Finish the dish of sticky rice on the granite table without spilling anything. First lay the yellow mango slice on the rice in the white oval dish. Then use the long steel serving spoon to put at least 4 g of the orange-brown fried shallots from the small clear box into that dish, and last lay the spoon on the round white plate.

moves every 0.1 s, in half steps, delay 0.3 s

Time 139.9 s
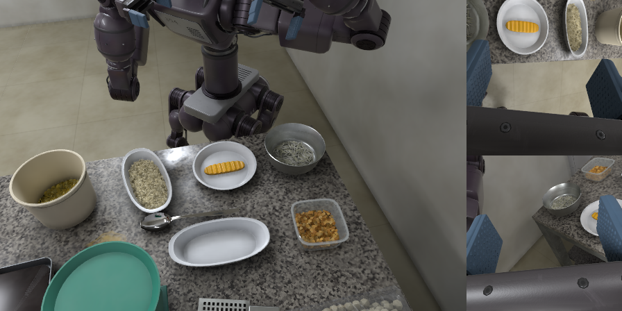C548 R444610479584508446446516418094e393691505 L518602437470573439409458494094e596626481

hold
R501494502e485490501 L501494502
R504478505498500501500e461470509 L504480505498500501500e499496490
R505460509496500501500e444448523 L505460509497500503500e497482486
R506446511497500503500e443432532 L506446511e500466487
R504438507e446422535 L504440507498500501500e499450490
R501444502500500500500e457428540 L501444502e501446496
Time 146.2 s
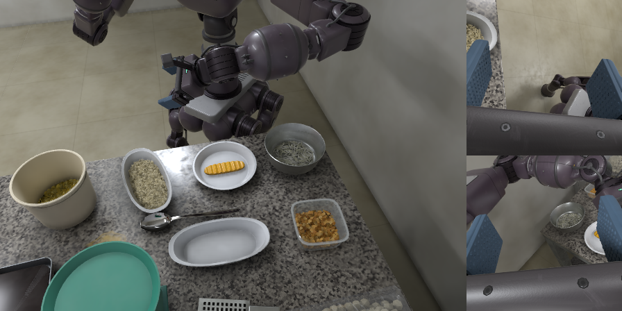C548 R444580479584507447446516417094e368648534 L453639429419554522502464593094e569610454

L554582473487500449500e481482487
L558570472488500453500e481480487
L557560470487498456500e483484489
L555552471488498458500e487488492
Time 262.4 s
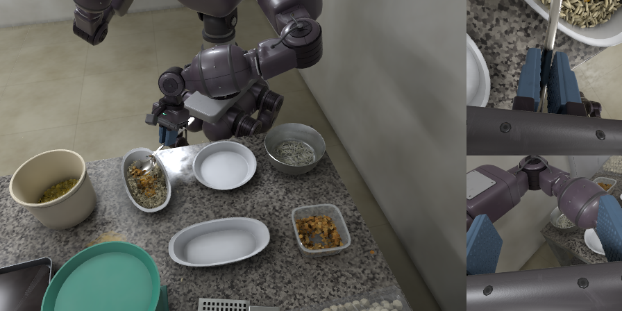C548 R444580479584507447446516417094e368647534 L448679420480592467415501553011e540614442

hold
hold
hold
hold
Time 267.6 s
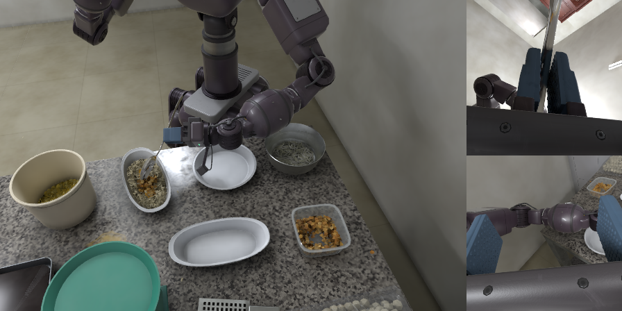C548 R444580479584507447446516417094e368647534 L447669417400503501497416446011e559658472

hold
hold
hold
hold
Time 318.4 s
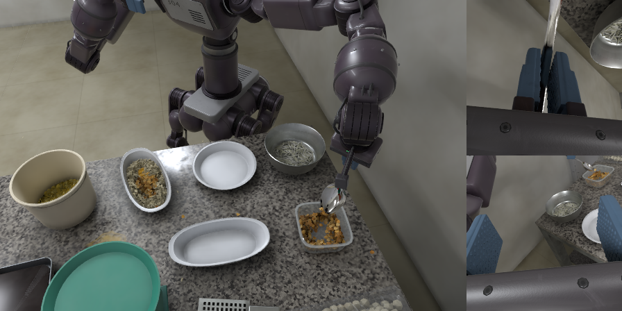C548 R444600479584507446446516417094e359667519 L568657382520594527421500561011e573600453

hold
hold
hold
hold
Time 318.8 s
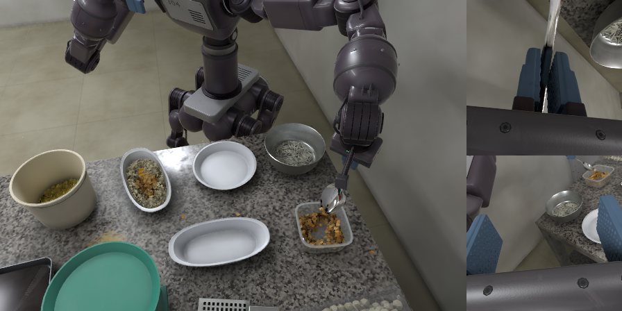C548 R444600479584507446446516417094e359667519 L568657382520594527421500561011e573600453

hold
hold
hold
hold
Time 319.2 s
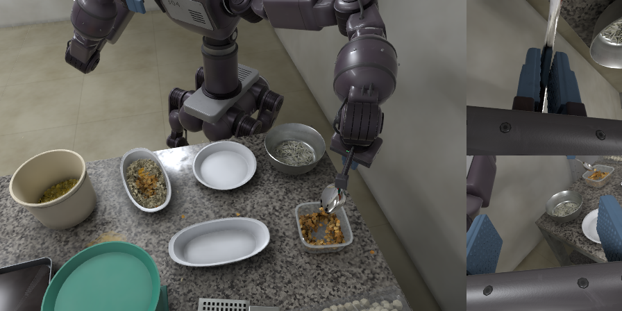C548 R444600479584507446446516417094e359667519 L568657382520594527421500561011e573600453

hold
hold
hold
hold
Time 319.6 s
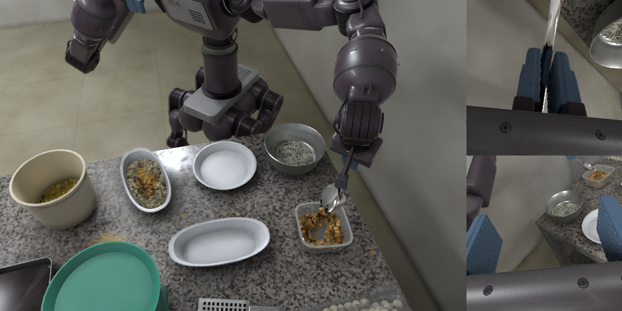C548 R444600479584507446446516417094e359667519 L568657382520594527421500561011e573600453

L497516499
L497534497501500497500
L497548497503500497500e490518484
L496550495503500497500e489516485
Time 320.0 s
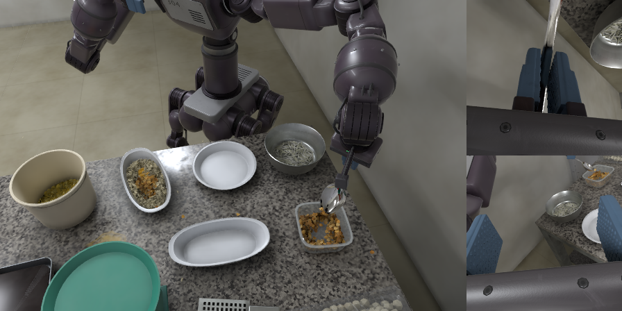C548 R444600479584507446446516417094e359667519 L568657382520594527421500561011e573600453

L494540494504500499500
L493530492
L493524492501500497500
L490522491
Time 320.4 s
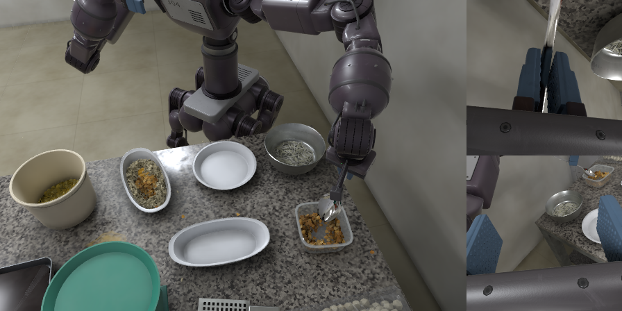C548 R444600479584507446446516417094e359667519 L567666381522593529420500561011e571603451

L490520491
L492518490499500503500
L494518489496500506500
L494516487492500507500
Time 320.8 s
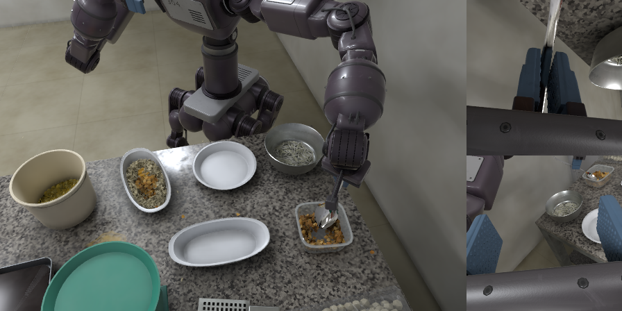C548 R444600479584507446446517417094e359667519 L565671379523593530420501560011e569607448

L490512484491500505500
L489508480
L487506479498500501500
L489506480497500503500
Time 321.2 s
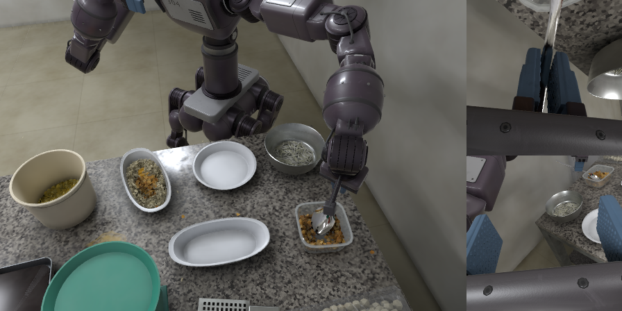C548 R444600479584507446446516417094e359667519 L564675377520594526420500560011e568609447

L493512485490500508500
L499522492482500515500
L501532497475500519500
L503536501470500523500
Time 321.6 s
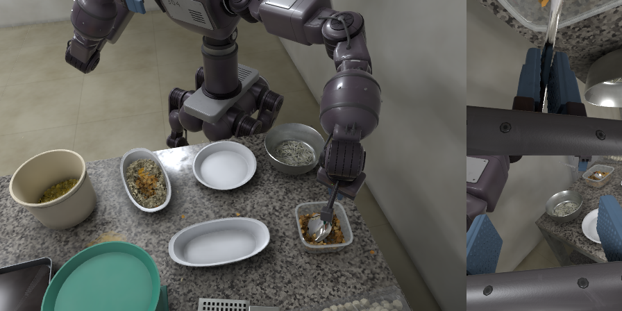C548 R444600479584507446446517417094e359667519 L562676373518596523420500560011e566611445

L501536502470500523500
L500530500472500522500
L499518498475500519500
L499510498476500517500
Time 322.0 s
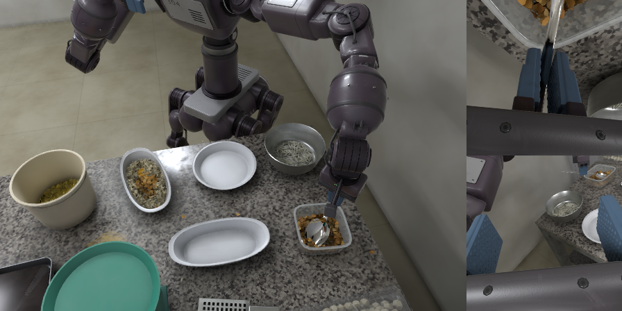C548 R444600479584507446446516417094e359667519 L562683372505600506420500560011e571608449

L501504502480500515500
L501502504482500515500
L506498504484500514500
L507496508483500512500
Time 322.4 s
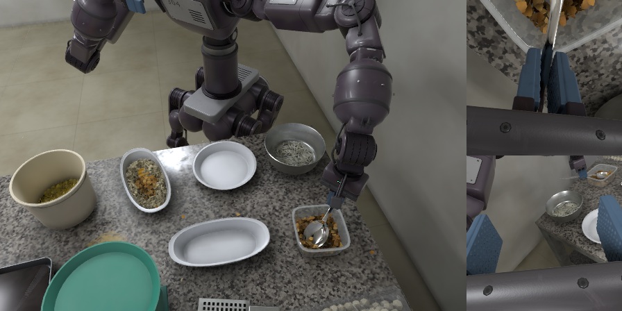C548 R444600479584507446446516417094e359667519 L561686372492599488420501561011e575604454

L508490510485500511500
L508486512487500511500
L508482510487500511500
L511478509487500511500
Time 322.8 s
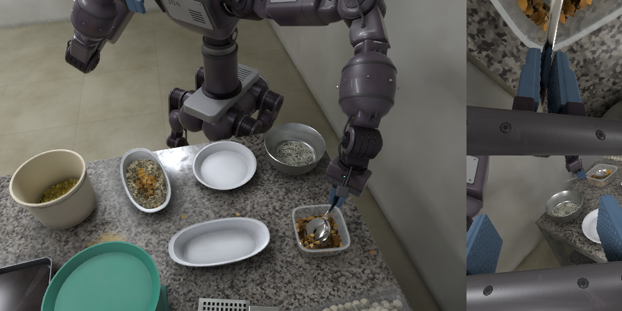C548 R444600479584507446446516417094e359667519 L562686373483596476420501561011e577599458

L510472509488500508500
L509466508488500508500
L504464507488500508500
L504462505489500510500
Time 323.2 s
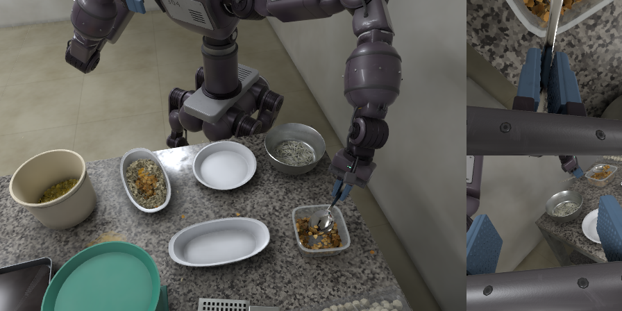C548 R444600479584507446446516417094e359667519 L564682375476591468420500560011e578593461

L503466503490500508500
L503472503492500507500
L501484502
hold
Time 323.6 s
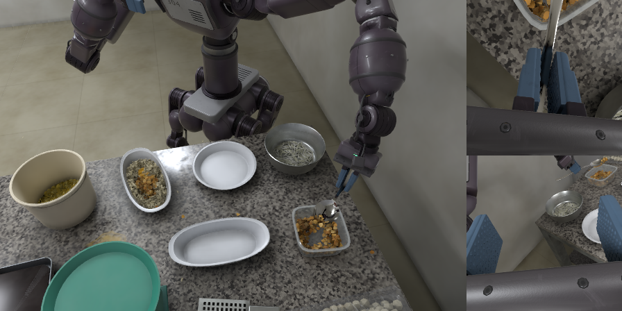C548 R444600479584507446446516417094e359667519 L565675377470587461420500560011e578587465

hold
hold
hold
hold
